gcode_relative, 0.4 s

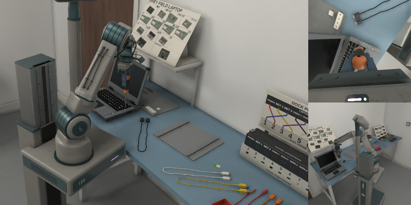R -63 490 204, 3 0 -100, 27 -96 0, 31. Base. Camera 963 -824 1013, -47 74 -48, 82 57 8

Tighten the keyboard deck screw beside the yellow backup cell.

G91 G1 X1.0 Y4.1 Z-0.8 A0.0 B-0.1 C-47.1 S21.7
